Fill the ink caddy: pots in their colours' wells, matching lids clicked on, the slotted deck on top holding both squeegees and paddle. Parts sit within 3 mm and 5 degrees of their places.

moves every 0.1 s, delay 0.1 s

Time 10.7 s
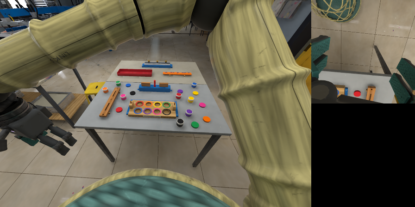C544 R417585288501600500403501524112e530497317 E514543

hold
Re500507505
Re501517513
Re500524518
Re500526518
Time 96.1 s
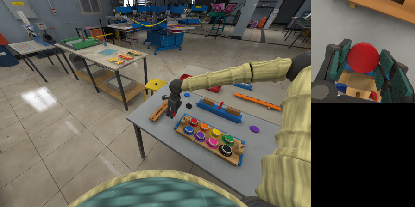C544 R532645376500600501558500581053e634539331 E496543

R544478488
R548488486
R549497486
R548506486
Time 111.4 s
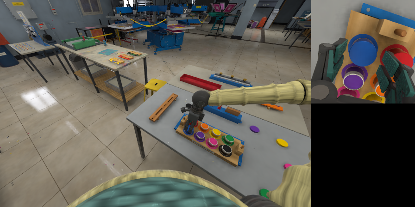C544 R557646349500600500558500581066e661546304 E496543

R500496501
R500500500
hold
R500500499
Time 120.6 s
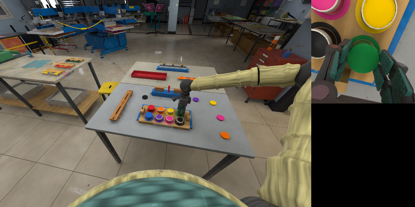C544 R550654389500600500518500598053e640544329 E496543

R500500500
R500489500
R500484499
R500484499
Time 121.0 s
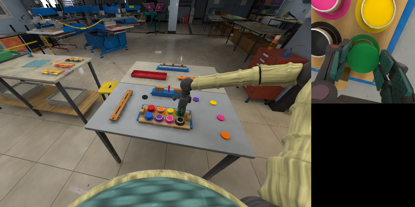C544 R549651388500600499518501598053e640543327 E496543

R499491499
hold
hold
hold
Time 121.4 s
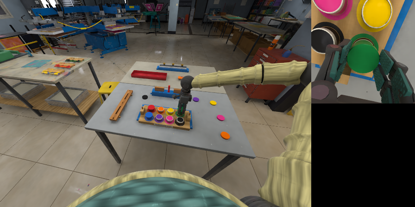C544 R549648388500600500518500598053e641541326 E496543

hold
hold
hold
R500504500
R500508500
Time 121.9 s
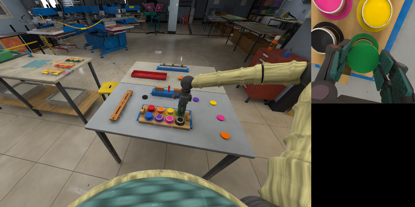C544 R549648388500600500518500598053e641541326 E496543

R500511500
R500511500
R499507500
R499503500501500500513
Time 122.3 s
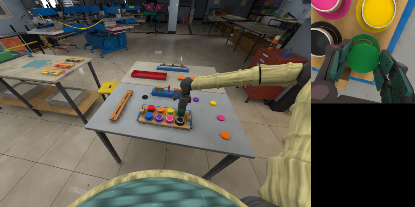C544 R550653388500600499518501598053e640543327 E496543

hold
hold
hold
hold
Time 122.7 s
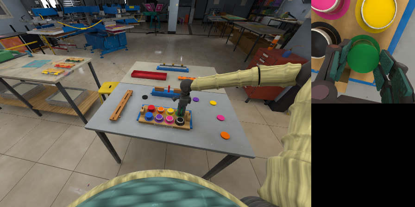C544 R550654388500600500518500598053e640543328 E496543

hold
hold
hold
R500486500
R501473501500500500510
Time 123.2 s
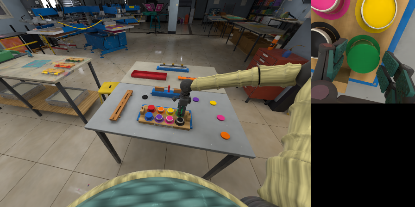C544 R550654388500600500518500598066e640543327 E496543

R507467507e507492490
R515472515
R525482527
R532492535
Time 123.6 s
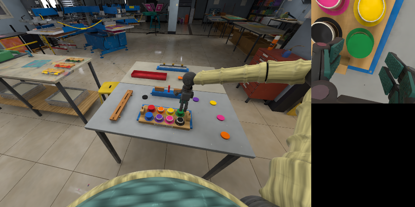C544 R553642391500600500518500598076e643540324 E496543

R536501538
R537506540
R537511540
R537514540
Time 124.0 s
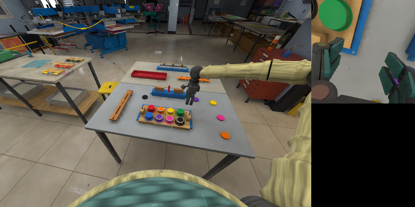C544 R568641407500600499518501598076e644543323 E496543

R536517539
R535518538
R534521536
R532522534
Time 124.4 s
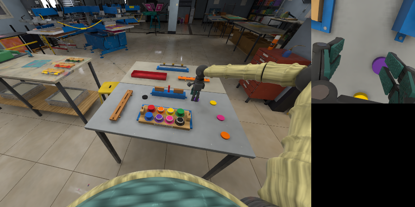C544 R584648424499600499518501598076e642548327 E496543

R525521527
R515517517
R507509508
hold
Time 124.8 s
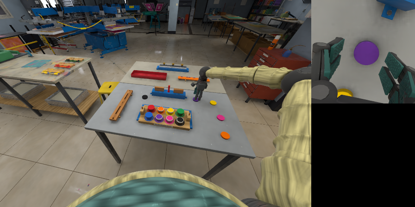C544 R595657435499600499518501598076e638555332 E496543

hold
hold
hold
hold
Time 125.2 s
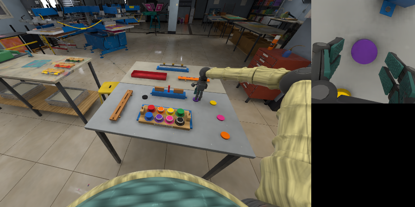C544 R595657436500600500518500598076e638556332 E496543

R499506501
R500512502
R500515502
R499514500
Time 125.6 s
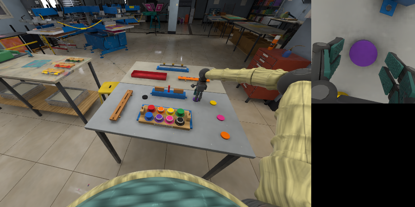C544 R596661437500600500518500598076e638557333 E496543

R499512499
R499509499
R499505500
hold
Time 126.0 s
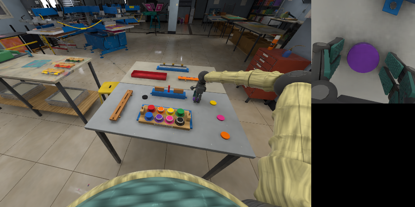C544 R595666437500600500518500598076e637559334 E496543

hold
R499499499500500500469
hold
R500499500
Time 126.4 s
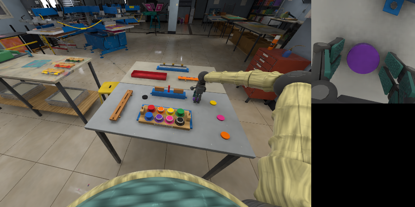C544 R595666437500600500518500598068e637560334 E496543

hold
hold
hold
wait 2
R497488498
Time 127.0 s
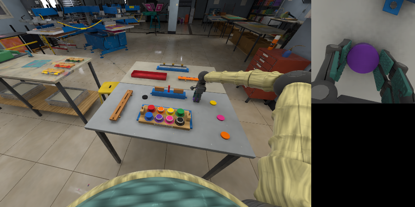C544 R595666437500600500518500598053e637560334 E496543

R493475495
R482467488
R471468479
R462473474
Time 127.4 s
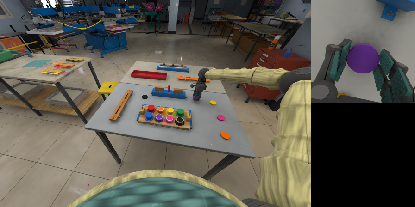C544 R592657434500600500518500598053e638555332 E496543

R458479471
R456484470
R456486469
R456488469e496492501
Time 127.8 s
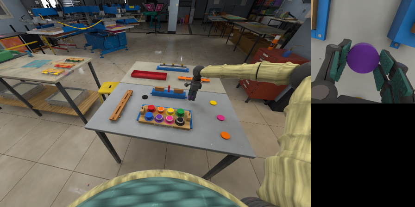C544 R575648422500600501518499598053e639547329 E496543

R455490469e495493502
R454492468e491489504
R454493468e488488506
R454494468
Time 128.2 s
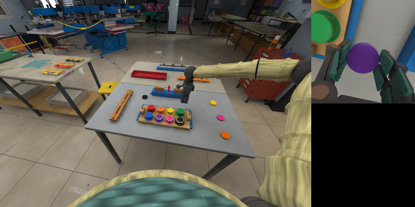C544 R556643409500600501518499598053e636542330 E496543

R454495468
R455496469
R455497469
R454498468
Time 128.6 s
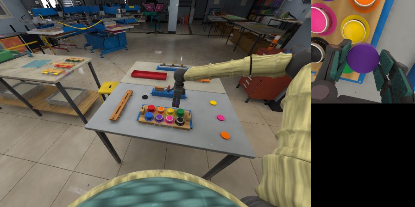C544 R537641396500600501518499598053e629537334 E496543

R454499468
R456500469
R459502471
R468504477
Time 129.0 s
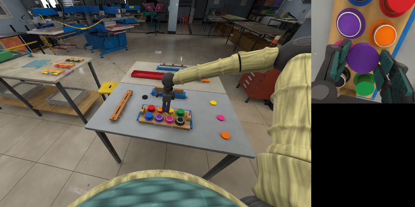C544 R517641382500600501518499598053e618532340 E496543

R478505484
R488504492
hold
R500500500
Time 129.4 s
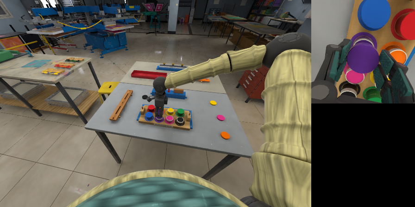C544 R507643375500600500518500598053e611531343 E496543

hold
R500501500
R500506501e501507502
R500511501
